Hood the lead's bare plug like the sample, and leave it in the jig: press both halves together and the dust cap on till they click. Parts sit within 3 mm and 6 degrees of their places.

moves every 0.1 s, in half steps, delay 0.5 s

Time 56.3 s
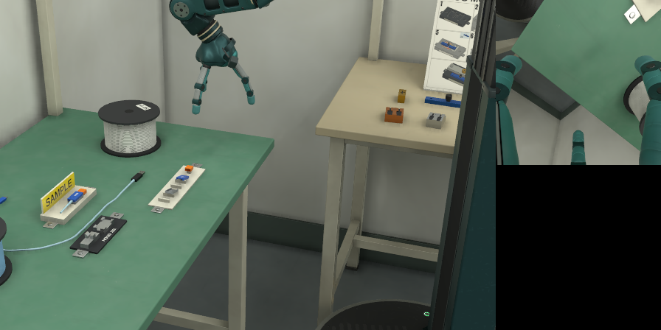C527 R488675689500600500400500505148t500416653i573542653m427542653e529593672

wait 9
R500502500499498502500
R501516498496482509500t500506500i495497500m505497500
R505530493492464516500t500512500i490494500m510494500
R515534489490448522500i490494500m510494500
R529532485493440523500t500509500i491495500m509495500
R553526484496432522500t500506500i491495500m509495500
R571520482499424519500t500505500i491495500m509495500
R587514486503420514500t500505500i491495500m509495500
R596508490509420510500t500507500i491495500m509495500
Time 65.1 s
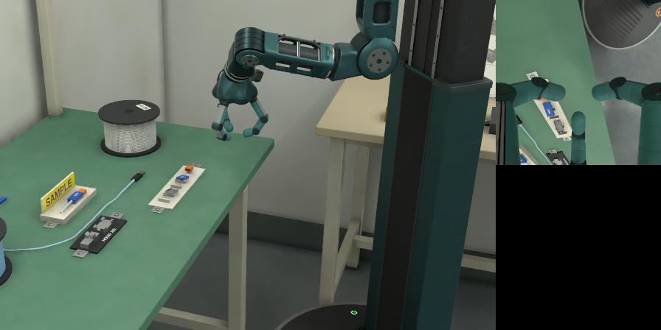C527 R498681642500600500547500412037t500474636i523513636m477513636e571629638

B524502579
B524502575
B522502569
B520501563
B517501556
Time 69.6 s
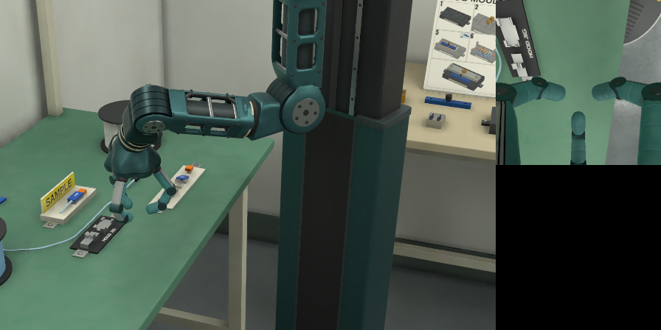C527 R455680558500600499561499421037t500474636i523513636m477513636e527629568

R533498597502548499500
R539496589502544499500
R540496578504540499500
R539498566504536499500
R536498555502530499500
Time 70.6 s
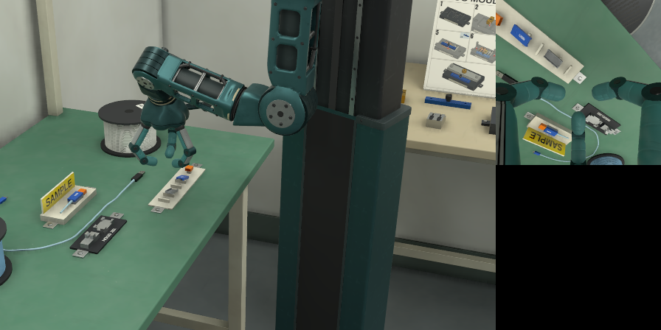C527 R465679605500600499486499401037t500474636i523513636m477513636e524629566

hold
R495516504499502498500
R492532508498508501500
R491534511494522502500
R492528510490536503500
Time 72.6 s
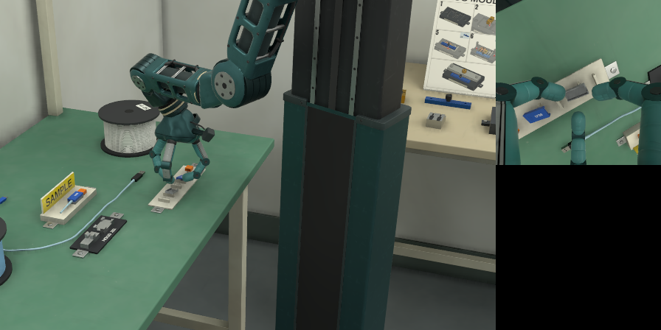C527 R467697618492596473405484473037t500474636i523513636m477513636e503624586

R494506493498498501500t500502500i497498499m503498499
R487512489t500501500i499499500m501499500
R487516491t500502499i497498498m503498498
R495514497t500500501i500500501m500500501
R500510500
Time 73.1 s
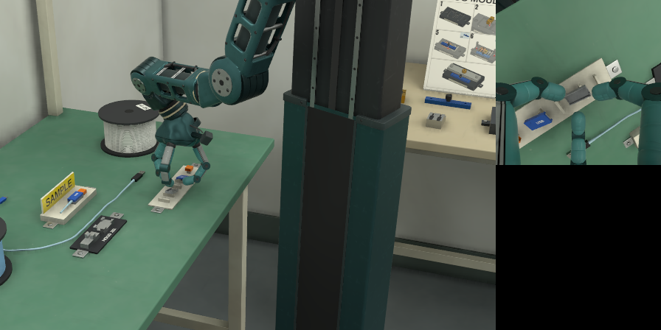C527 R467698618491596472404485478037t500474636i523513636m477513636e502624587

R500506500t500499501
R500504500
hold
hold
Rt500503500i497498500m503498500
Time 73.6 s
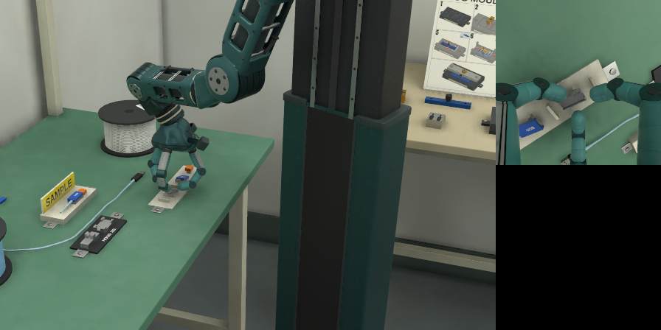C527 R465701617491595471404485477031t500476636i521512635m479512635e500623587

Rt500506500i495497500m505497500
hold
Rt500504500i495497500m505497500
Rt500501500i499500500m501500500
Rt500501499i497498498m503498498
Rt500503497i494497496m506497496
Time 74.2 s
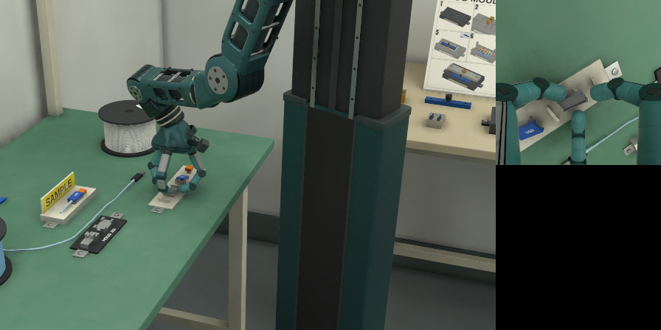C527 R465702617491595471404484477032t500475637i521512637m479512637e500623588

hold
Rt500504498
R500496500
R500490500t500503499i499500500m504498498
R502484499
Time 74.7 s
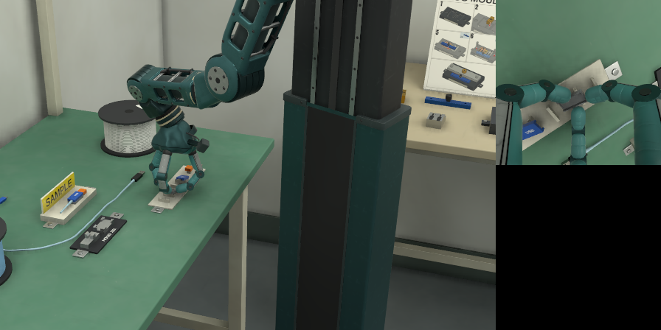C527 R465702617491595471404484477021t500481637i516509637m484509637e500623588

R502482499
R500486500
hold
hold
hold
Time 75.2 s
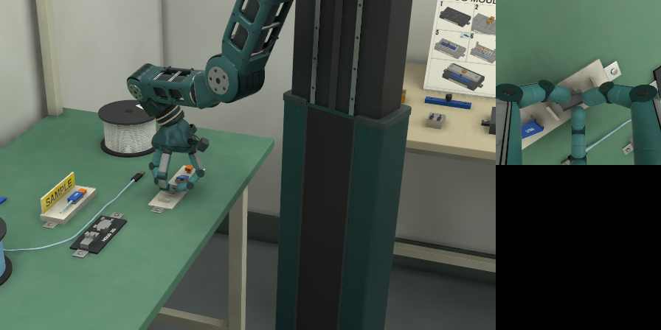C527 R465701617491595471404484477018t500481636i513507634m485509636e500623587

R498494499498500507500
R496486493495502514500
R492486486495504520500
R484490473496506524500
R465494449501508525500
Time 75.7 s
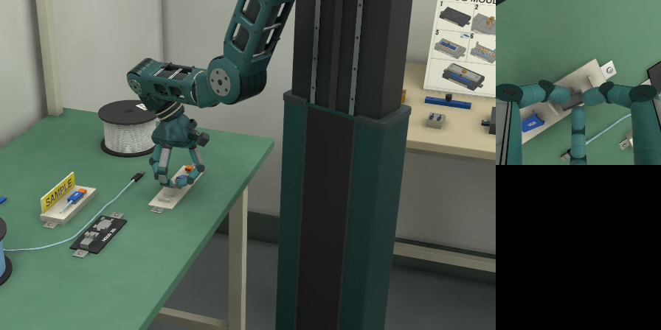C527 R465698617491595471404484477018t500481637i513507635m485509636e501624587

R447494427507510525500
R436496416510508522500
R433498413510506520500
R430502411509506516500t500503498i499498499m504497498
R433504415510506514500t500504498i498498499m504496498
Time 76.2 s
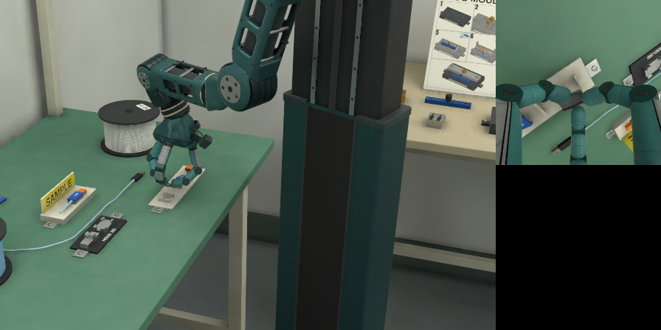C527 R462696613476592469407469481018t500481637i513507635m485509636e506626583

R441506427512504499500i498498499m504496498
R451506441512502484500i499498499m504497497
R465506464511500470500t500503498i500499499m503497497
R478506481509498464500t500502498i500499500m503497498
R485504492509498464500i501500500m502498498
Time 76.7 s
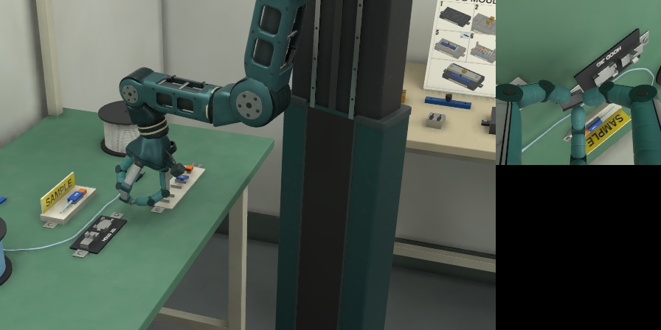C527 R445695591459589480412456483018t500481637i513507635m485509637e512628573

R490506494508498467500m502498498
R495506495507500471500m502497498
R495506497504500478500m502497498
R498506499504500484500t500503499i499499500m503497498
R498504501503498489500i498499499m504496497
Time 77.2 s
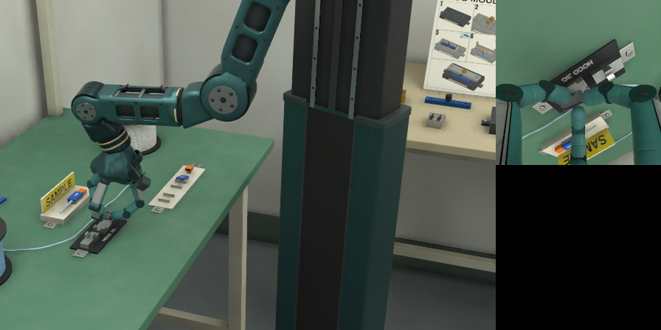C527 R435697580478597490405476480018t500481636i512507635m485509637e498625571

R500502500502498493500t500504498m504496497
R500500500m504496497
Rt500503498m504496497
Ri499499500m504496498
Rm503496498
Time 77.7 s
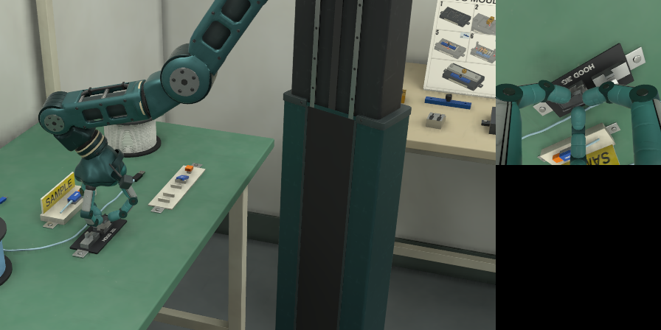C527 R435699580497600494402496479018t500481636i513507635m484509637e480617572

R498502499506502500500m503496498
R495506497513502501500m503497498
R497508497510500499500t500502499i500500499m503497498
R499510498m503497498
R498508501i501500500m502497498
R500506500m502497498
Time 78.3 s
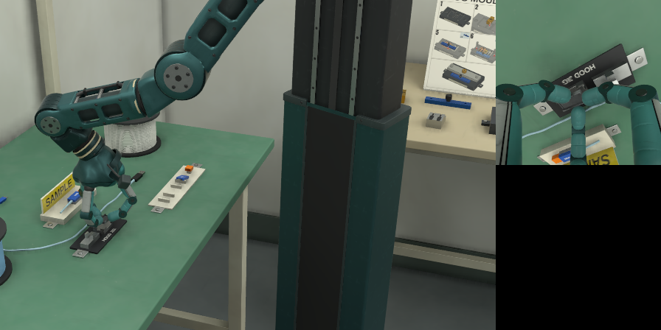C527 R435699580500600495402499478018t500481636i512507635m485509637e478615572

Rm503497498
Ri499500500m503497498
Rm503497498
Rm503497498
Rm503497498
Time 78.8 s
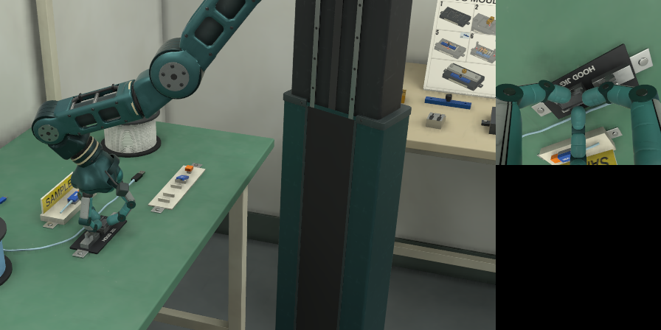C527 R434701579501600501402501479018t500481637i512507635m485509637e475614570

R501502502m503497498
Rm502497498
Rm502497498
R501500502i501500500m502497498
Rm502497498
Rm502497498
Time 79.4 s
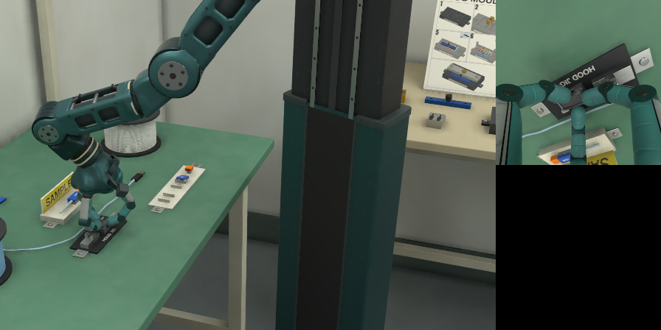C527 R434701579501600501402501479018t500481637i512507635m485509637e475614570

Rt500501499m502498498
Rt500501500m501499500
Rt500499500m499500500
Rt500498500i501501500m499501500
Rt500497500i502501500m498501500
Rt500497500i503502500m497502500
Rt500495500i507504501m494503500
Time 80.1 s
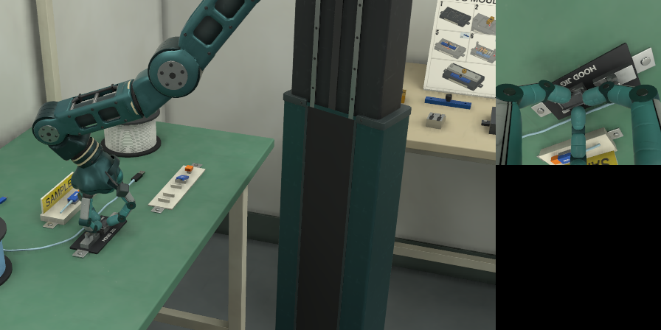C527 R434702580501600501402501479018t500481637i513507635m485509637e475614571

Rt500497500i509505502
Ri509505502m497502500
Ri507504502
Ri505503501
R500494500
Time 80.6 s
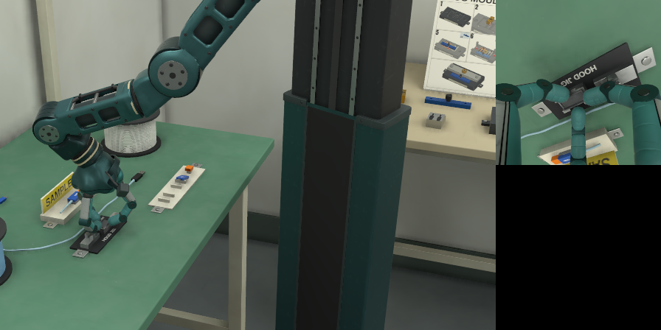C527 R434702580501600501402501479022t500478637i514508635m483510637e475614571

R500486500501500502500
R501482502497500513500i500500501
R501480504495500526500i497498500
R503484503496500522500
hold
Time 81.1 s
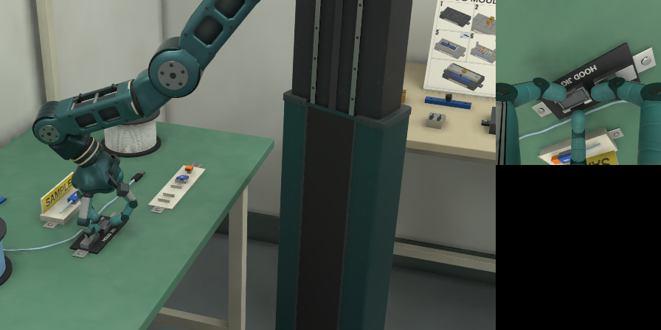C527 R434701580501600501402501479034t500475637i523513636m478512637e475614571

hold
Ri499499500
hold
hold
R506490509497500511500t500501499i498499499m502499499
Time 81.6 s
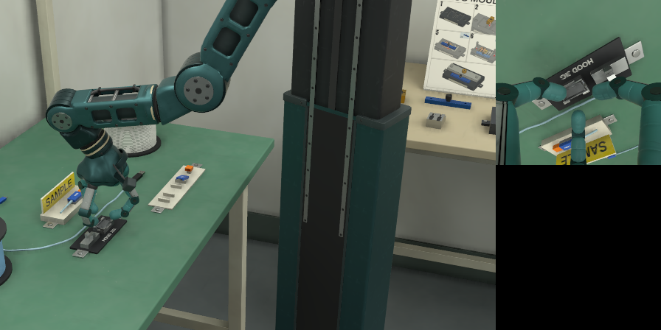C527 R434698580489599499403489479035t500475637i524514637m478512637e487621570

R510480520495498520500t500501500i499499500m501499500
R513480542499492519500
R513486563505482509500
R512494575512470491500
R507498581520460474500
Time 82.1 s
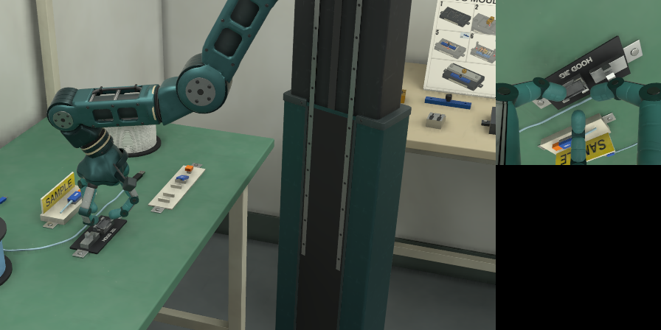C527 R434697580487599499403487479033t500475637i522513637m478512637e487621571

R508498589525450470500
R514498596524444473500
R517500601521440478500
R520500602518440481500
R520502602516440481500
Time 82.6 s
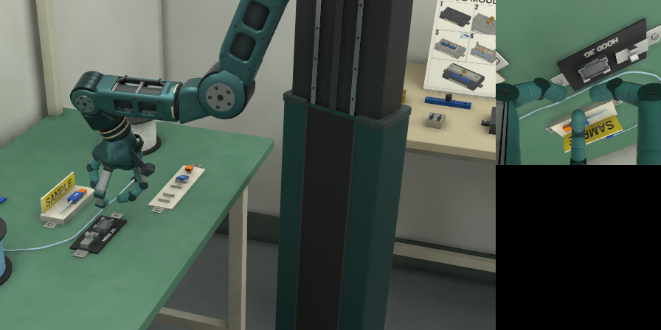C527 R437693592479598497408480467031t500476637i521512637m480512637e496624573

R516508595514444482500
R511518580510454485500
R509524562509466487500
R506530536506480492500
R502530514
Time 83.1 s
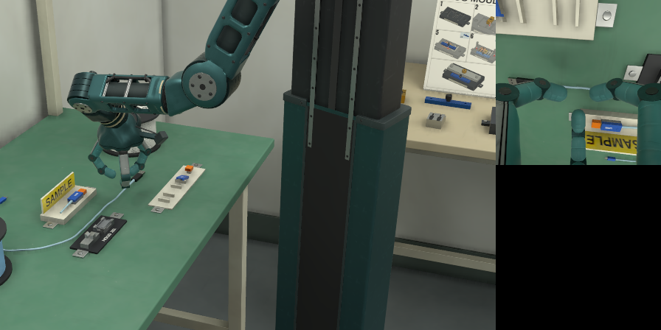C527 R440693615498600509430505429031t500476637i521512637m480512637e490621578

R501520502
hold
R499500498500498500500
hold
R500500500
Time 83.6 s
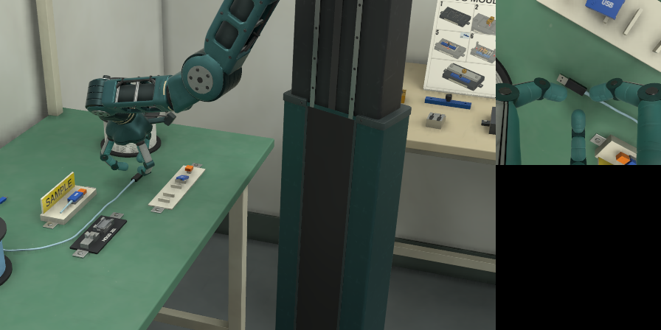C527 R444698636507598519466520408031t500476637i521512637m480512637e489620583

R501502502t500502500i499499500m501499500
R501506510t500502499i497498498m504498498
R503508518t500501500i499499500m501499500
R502512514
R500514506
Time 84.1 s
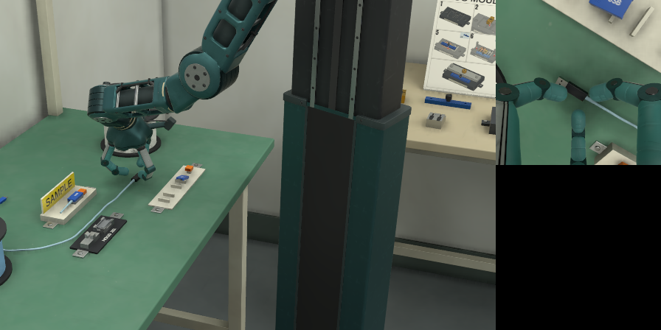C527 R444700637507598519468520408031t500476637i521512637m480512637e488620583

R500512500
R502506499
R500502500
hold
hold
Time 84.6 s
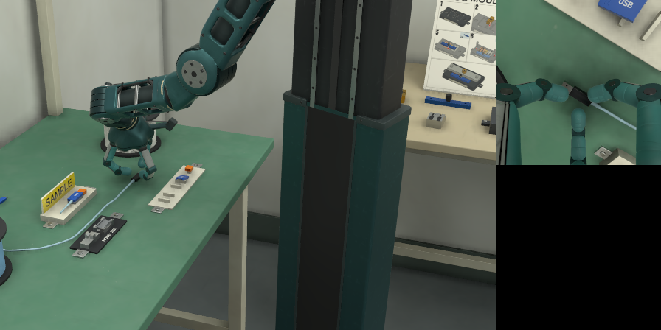C527 R445702639507598519468520408027t500478636i519511636m481511636e487618585

Rt500502500i497499500m503498500
Rt500505500i496497500m505497500
hold
Rt500504500i495497500m505497500
Rt500504500i496497500
Rt500504500
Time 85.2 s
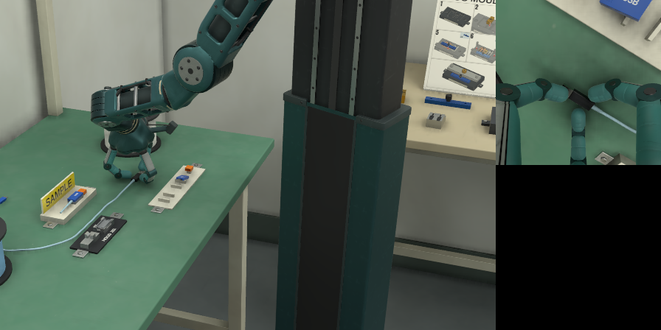C527 R445704640507598519468520408028t500477637i519511637m481511637e486618586

Rt500500499i498499498m502499498
Rt500501497i494497495m506496495
Rt500504496i490494492m511494492
R500496500t500507495i487492490m514492490
R500490500i486492489m514492489
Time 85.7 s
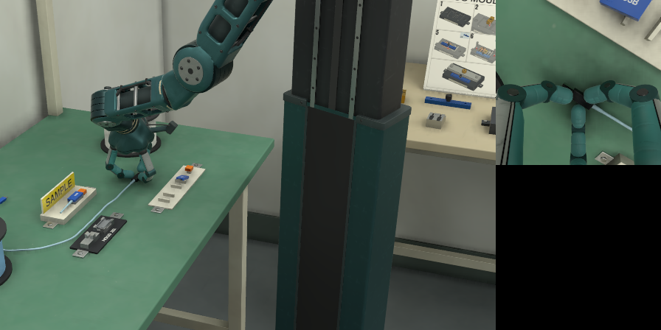C527 R445704639507598519468520408016t500483637i515508637m486508637e486618586

R500484500t500503498
R500482500t500501500
R500486500
R500494500i486492490
Rt500499500i487492490m513492490
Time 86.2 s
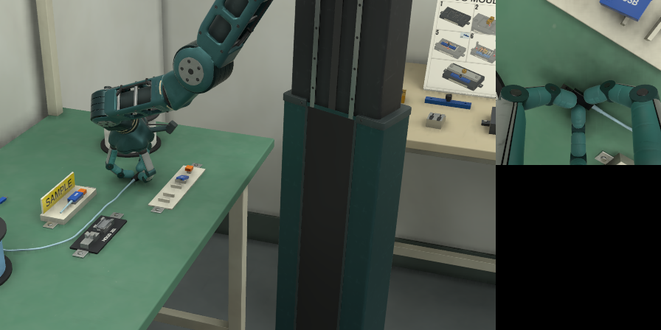C527 R445704640507598519468520408013t500488633i514508637m486508637e486618586

Rt500499501i487493491
Ri488493491m512493491
R499498498t500499501
R502488493501500502500
R502480483501502504500
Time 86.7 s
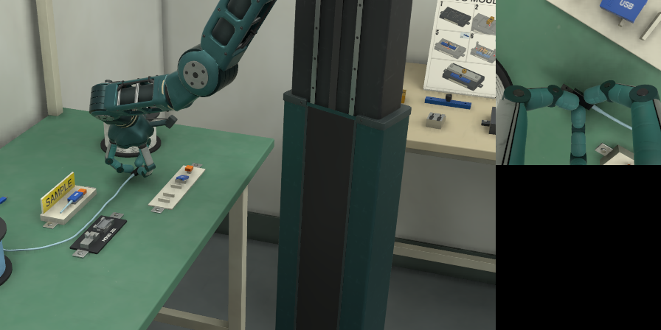C527 R445701640507598519468520408011t500491631i514508637m486508637e488619585

R499480465499506504500
R495484445499510502500
R501490427500512500500
R501494413500514500500
R493498398500516500500
R480498389500514500500
R473500385500508500500
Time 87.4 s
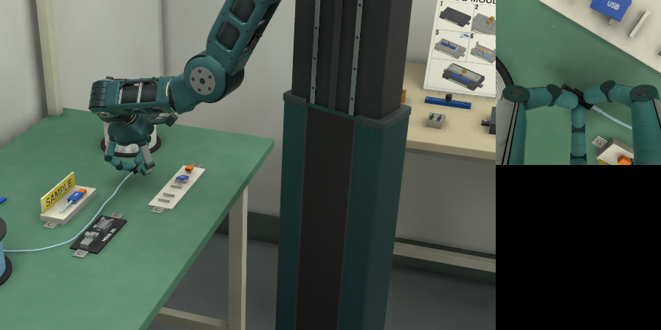C527 R444697636505598519465520408012t500490632i514508637m486508637e491621582

R468502389501500498500
R468504399501492498500
R473504410503484497500
R482504426503478497500
R488502441503476497500
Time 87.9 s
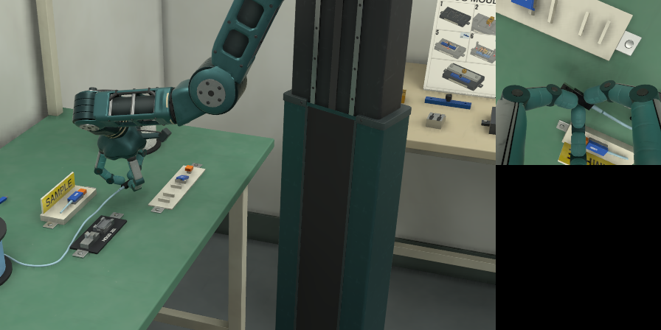C527 R443696612507598519454520413012t500490632i514508637m486508637e492623573

R492502456502480499500
R494502469502484499500
R496502485
R498500494
R500500500
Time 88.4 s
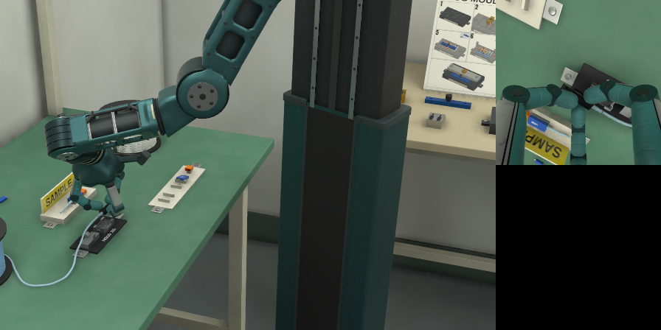C527 R436696588507597524463524410012t500490632i514508637m486508637e487621563

hold
R500502500502500499500
R500506500510500497500
R500508500514500496500
R501508502510500497500
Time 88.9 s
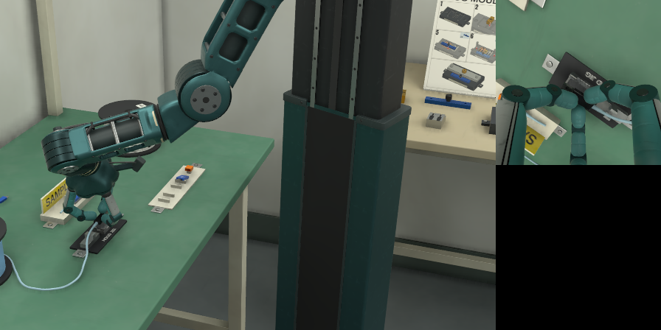C527 R434697581505596526474526407012t500490632i514508637m486508637e487620560

R501508504
R505506509494500502500
R506504513488500503500
R505504511486500504500
R502506506487500506500
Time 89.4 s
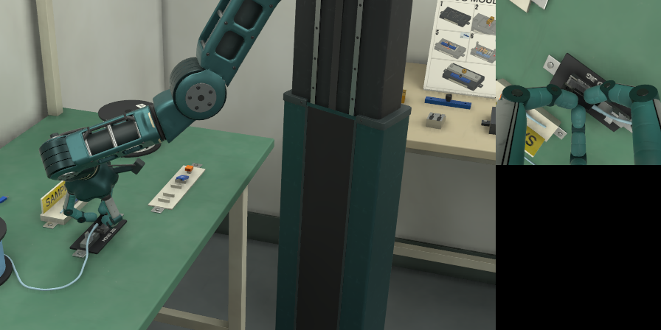C527 R434698581506595531474531409012t500490632i514508637m486508637e484619558

R500506500489500505500
R500506500490500503500
hold
hold
hold
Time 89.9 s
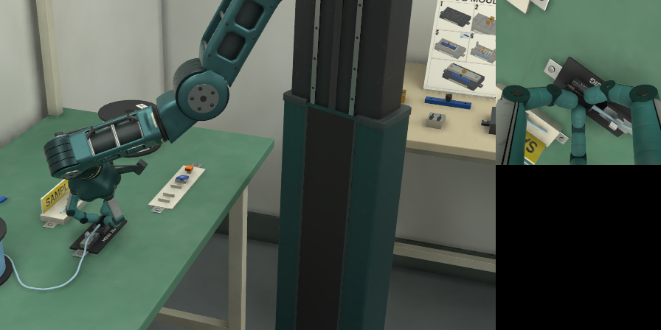C527 R435699583505596526474527407012t500490632i514508637m486508637e486620561

Rt500499500i490494492m510494492
Rt500494502i496498496m504498496
Rt500490504i502501499m497502499
Rt500490504i504503500m495503500
Ri505503500m494503500
hold
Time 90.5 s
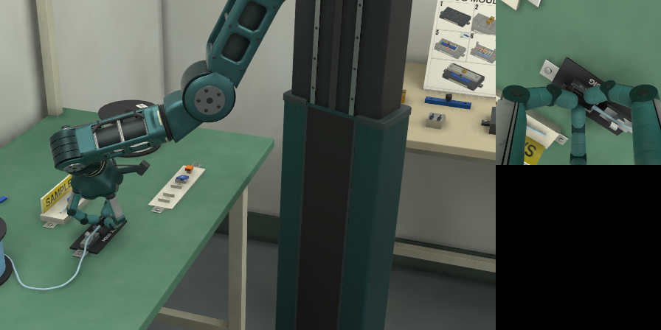C527 R435701583503598520473520406012t500490632i514508637m486508637e489622562

Ri501501500m498501500
hold
R500496500
R500490500
R500482500
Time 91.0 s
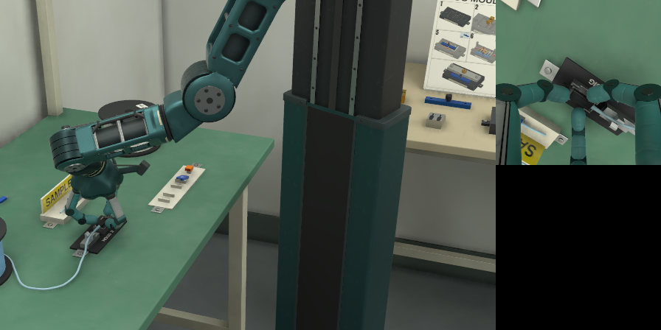C527 R435701583503598520473520406026t500479637i518511636m482511637e489622562

R498478499
R496482499
R498490499
hold
R500500500
hold
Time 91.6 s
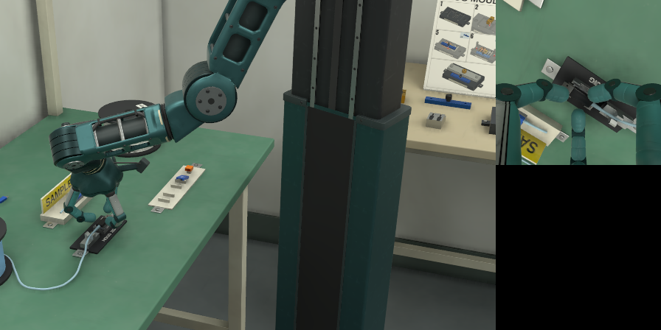C527 R435699583503598520473520406027t500478637i519511636m481511637e490622562

R505494509t500495500i504503500m496502500
R513486519
R526484536497506503500
R539490554491518505500
R550494571484532509500
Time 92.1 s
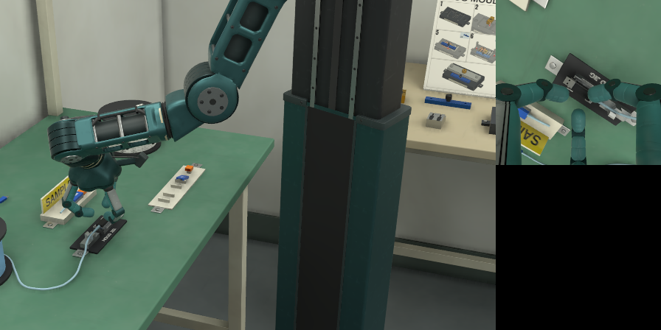C527 R434696583503598520473520406027t500478637i519511636m481511637e490622562

R557498582476546511500
R561500587472556512500
R562500589469560508500
R563500588470560504500
R562500589469558500500
